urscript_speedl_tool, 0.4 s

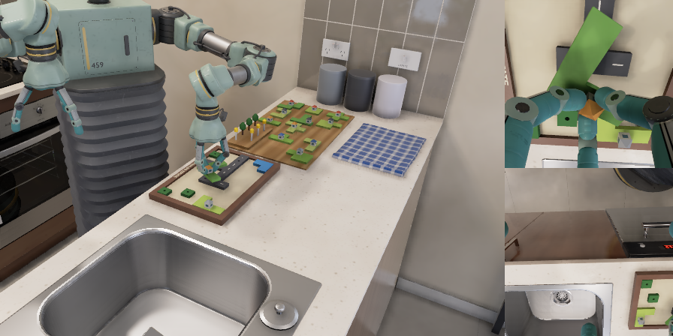R -446 461 998, 0 100 0, 87 0 50, 142, tips 0 -82 147, 71 41 147, -71 41 147. L -90 617 1082, 1 100 1, 99 -1 11, 12, tips 0 15 146, 10 -6 144, -13 -9 146. Base. Camera 694, 2 49 87, 100 -5 0

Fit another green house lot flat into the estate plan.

speedl(in_tool([0.000, -0.002, 0.000, -0.01, 0.00, 0.00]), a=5) # right
rq_move(0) # right
set_thumb([0.000, 0.000, 0.000]) # right
set_index([0.000, 0.000, 0.000]) # right
set_middle([0.000, 0.000, 0.000]) # right
speedl(in_tool([-0.087, -0.126, 0.026, -0.01, 0.01, -0.74]), a=5) # left
rq_move(254) # left
set_thumb([0.000, 0.000, 0.000]) # left
set_index([0.000, 0.000, 0.000]) # left
set_middle([0.000, 0.003, 0.000]) # left
set_base([0.000, 0.000, 0.000])
